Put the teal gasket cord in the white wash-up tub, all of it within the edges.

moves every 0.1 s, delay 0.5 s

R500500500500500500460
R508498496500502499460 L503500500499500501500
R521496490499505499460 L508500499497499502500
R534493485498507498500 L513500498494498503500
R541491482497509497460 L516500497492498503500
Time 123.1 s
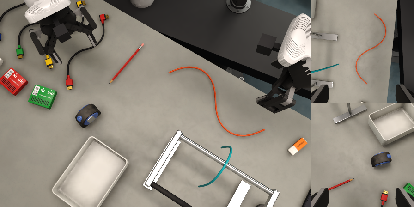C576 R450682331526586456412502452085e481579414 L557658303476597505544506589085e637579348

R543490480497510498470 L518499497491498503500
R544490480497510498500 L519499497491498504500
R543491481497510497500 L518499497492498504500
R542491481497509497500e518502513 L517499497492498504500
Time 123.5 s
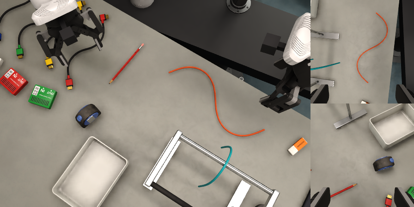C576 R459681326525584453410504457070e485579417 L560658303474596500543512590085e642579352

R541491482497509497500e521503509 L517499497492498503500
R538491483497509497500e522503507 L517500498493498503500
R536492483497508498500e522503505 L515500498493498503500
R535492484497508498500e518503504 L515499498493498503500
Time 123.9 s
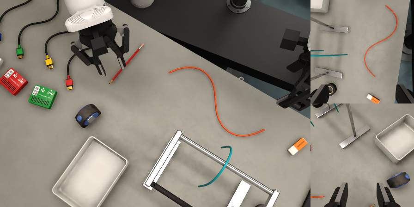C576 R477677317521582446404506472040e494580424 L568658301468594487539525588085e653581362

R534492485497508498500e515503503 L514499498494498503500
R532492484497508498500e515503501 L513500498494498503500
R533492484497507498500e520504498 L511500498495498502500
R533492484497507497500e528506497 L509500499496499502500
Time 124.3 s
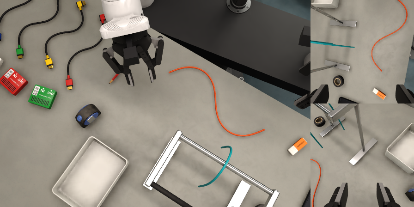C576 R494673310517579441402509484040e502581427 L575658300464590476535537586085e663584371

R537491482497509497500e539510497 L506500499497499501500
R541490481497510497500e550516496
R543490480497510497500 L500500500500500500500
R544491480497509497500
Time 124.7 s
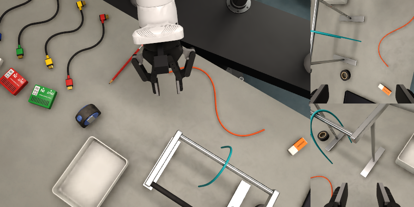C576 R509670303513576436401512495040e509582427 L581657299461586467531546583085e670588379

R541492481497508497500
R534493484498508498500
R521495490499505498500
R508499496499501499500
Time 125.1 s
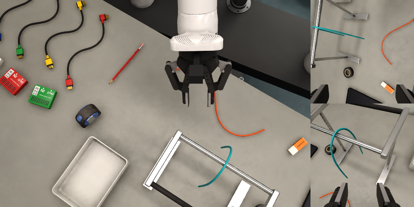C576 R527666294506573432402517509040e530589425 L582657299461585464530549582085e671589381

hold
hold
R501511488
R501523474e503501472
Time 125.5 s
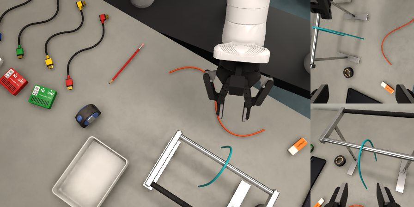C576 R542663288501571430404521519040e549599422 L582658299461585464530548582085e671589381

R500530466499501500500e500500464
R500529467e497500463
R501525473e499502469
R500518481
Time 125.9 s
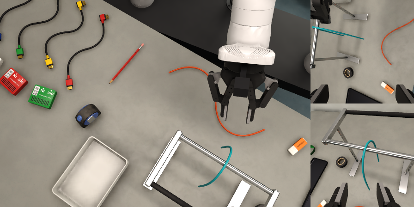C576 R542665285501571429404521519040e549600420 L582657299461585464530548582085e671589381

R499509490
hold
hold
R500500500
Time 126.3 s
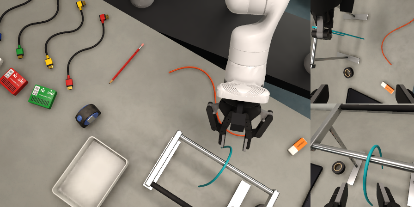C576 R542678272500571429404521520040e550601404 L582657299461585464530549582085e671589381

R500500500500500500460
R500500500
hold
hold
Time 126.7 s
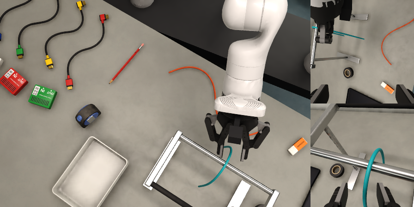C576 R542680269501570429404521520040e550601401 L582657299461585464530548582085e671589381

hold
hold
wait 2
R500499500
R500490500
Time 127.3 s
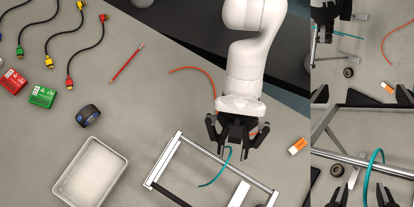C576 R542680269501570429404521520028e550601401 L582657299461585464530548582085e671589381

R500479500
R499467500
R497458500
R494450501
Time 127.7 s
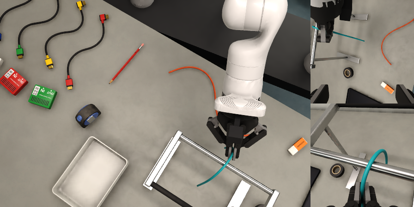C576 R542680269501570429404521520003e550601401 L582657299461585464530548582085e671589381

R491448501
R488447501500501501500
R484448501501501501500
R479450501502501501500
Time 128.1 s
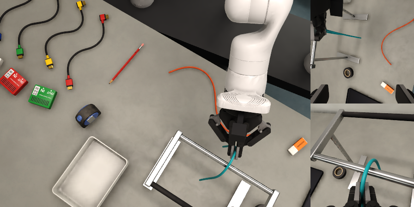C576 R542669269501570429404521520003e548600404 L582657299461585464530548582085e671589381

R473452500502501502500
R468456501502501502500
R462460502502502502500
R455468501503502502500
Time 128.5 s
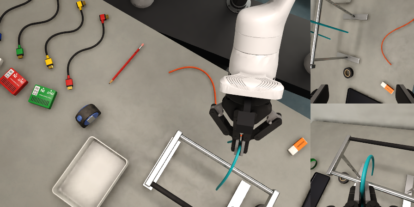C576 R538647270500570429404520520003e543596405 L582657299461585464530548582085e671589381

R451476501503502502500
R447487501503502502500
R447496502503502502500
R447506500504502502500
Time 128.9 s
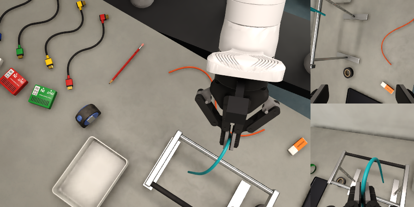C576 R527628271497572431404518522003e537593401 L582657299461585464530548582085e671589381

R448513501503502502500
R449521501503502502500e485497492 L500500500
R452526501503502502500e487498492
R456532499503502502500
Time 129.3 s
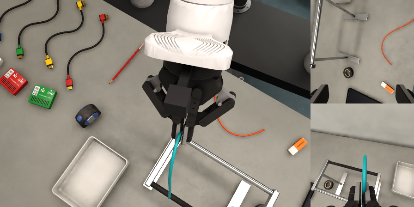C576 R503617272492575434404513526003e526589393 L582657299461585464530548582085e671589381

R459536499502502502500
R463540499502501502500
R466541500502501502500
R471542499502501501500
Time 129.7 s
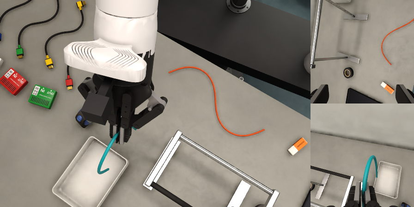C576 R480624272488578439405509530003e519588387 L582657299461585464530548582085e671589381

R475541498501501501500
R481536498501501501500
R486529499
R491522500
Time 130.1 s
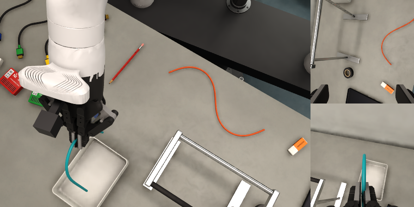C576 R464638272485580442405505532003e517589383 L582657299461585464530548582085e671589381

R494516500
R497507500
hold
hold
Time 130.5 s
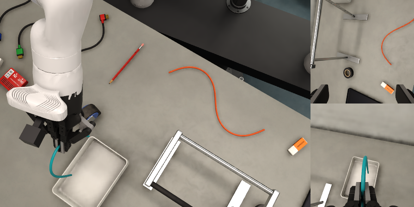C576 R453656271483581444406503533003e516591377 L582657299461585464530548582085e671589381

hold
hold
hold
hold
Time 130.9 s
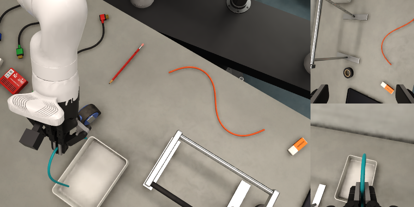C576 R450663271483581445406503533003e515592374 L582657299461585464530548582085e671589381

hold
hold
hold
hold
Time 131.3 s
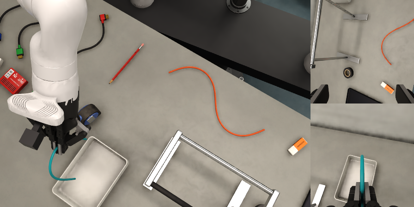C576 R449663271483581445406503533003e515592374 L582657299461585464530548582085e671589381

hold
hold
hold
hold
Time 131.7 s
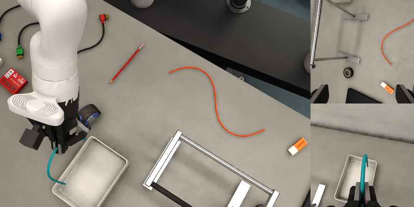C576 R450663271483581445406503533003e515592374 L582657299461585464530548582085e671589381

hold
hold
hold
hold
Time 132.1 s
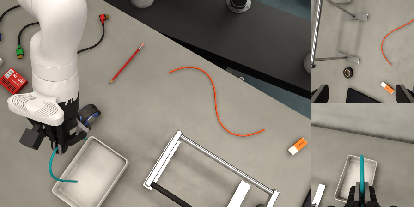C576 R450663271483581445406503533003e515592374 L582657299461585464530548582085e671589381

hold
hold
hold
hold
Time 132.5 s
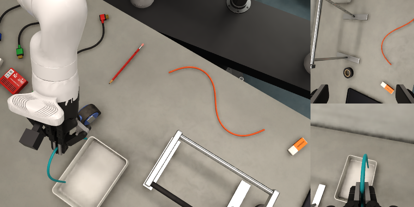C576 R450663271483581445406503533003e515592374 L582657299461585464530548582085e671589381

hold
hold
hold
hold
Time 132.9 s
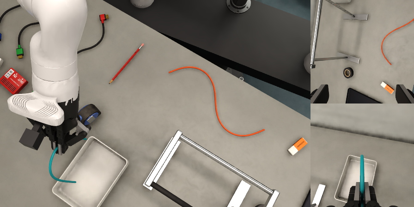C576 R450663271483581445406503533003e515592374 L582657299461585464530548582085e671589381

hold
hold
hold
hold
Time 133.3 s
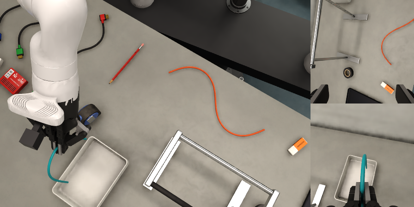C576 R450663271483581445406503533003e515592374 L582657299461585464530548582085e671589381

hold
hold
hold
R500502499
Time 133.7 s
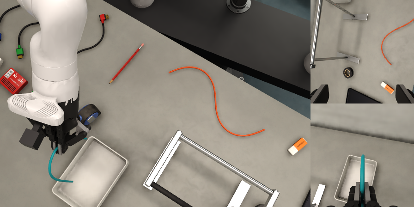C576 R450663271483581445406503533003e515592374 L582657299461585464530548582085e671589381

R503508495501500500500e500502495
R507517491502500500500
R511526485502500500500
R512532481502501499500
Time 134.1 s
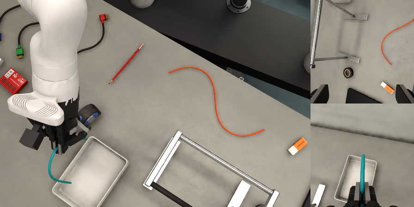C576 R450663271483581445406503533003e515592374 L582657299461585464530548582085e671589381

R510533478502501499500
R509531476501502498500
R507530473499504497500
R504528470496505496500
